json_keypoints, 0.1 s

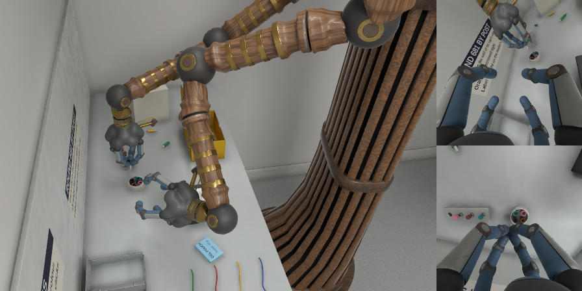R 738 64 111, -1 -1 -100, 29 96 -1, 7, tips 0 -14 178, 13 0 179, 0 13 178, -14 0 178. L 609 308 199, 73 -57 -37, -63 -78 -4, 79, tips 0 50 179, 50 0 179, 0 -49 179, -50 0 179. Base. Camera 448 1104 1100, -3 -76 -65, -100 -1 5
{"right": {"points": [739.1, 65.1, 230.6, 734.3, 51.0, 110.8, 742.2, 77.3, 110.5], "thumb": [0.0, -13.8, 178.2], "index": [13.2, 0.1, 178.5], "middle": [0.0, 13.3, 178.3], "ring": [-13.6, 0.1, 178.4]}, "left": {"points": [521.4, 376.9, 243.0, 578.3, 269.7, 196.7, 640.5, 347.3, 200.5], "thumb": [0.0, 49.7, 178.6], "index": [49.6, -0.2, 178.9], "middle": [0.0, -49.3, 178.6], "ring": [-49.9, -0.1, 179.2]}, "base": [0.0, 0.0, 0.000]}

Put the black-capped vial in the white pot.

{"right": {"points": [730.6, 82.5, 209.4, 727.0, 72.7, 89.4, 732.8, 91.9, 89.4], "thumb": [0.0, -5.9, 174.0], "index": [1.1, 0.1, 171.5], "middle": [0.0, 2.4, 172.4], "ring": [-1.6, 0.1, 171.4]}, "left": {"points": [521.4, 377.2, 242.9, 578.1, 269.8, 196.6, 640.7, 347.7, 200.5], "index": [50.3, -0.2, 178.9], "middle": [0.0, -49.4, 178.5], "ring": [-50.6, -0.1, 179.1]}, "base": [0.1, 0.0, 0.000]}
